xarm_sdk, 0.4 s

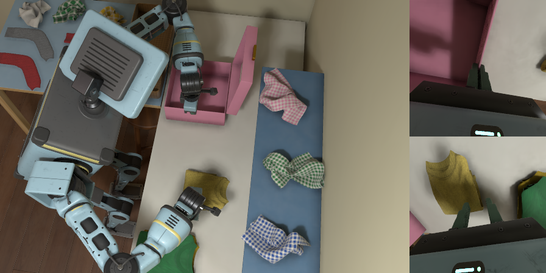R 468 -183 863, 0 21 -98, 0 -98 -21, 37. L 405 206 878, 2 1 -100, 0 -100 -1, 4. Base. Camera 578 -639 2399, -7 43 -90, 99 13 -1
right.set_servo_cartesian([468.4, -182.9, 863.5, -167.9, -0.2, -0.2])
right.set_gripper_position(287)
left.set_servo_cartesian([404.6, 206.2, 878.1, -179.6, -1.0, 0.0])
left.set_gripper_position(27)
base.move(0.0, 0.0, 0.0)

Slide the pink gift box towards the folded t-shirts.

right.set_servo_cartesian([468.6, -183.2, 863.5, -167.8, -0.2, -0.1])
left.set_servo_cartesian([404.3, 156.5, 877.1, -179.8, -0.6, -0.7])
left.set_gripper_position(4)
base.move(-0.1, 0.0, 0.0)
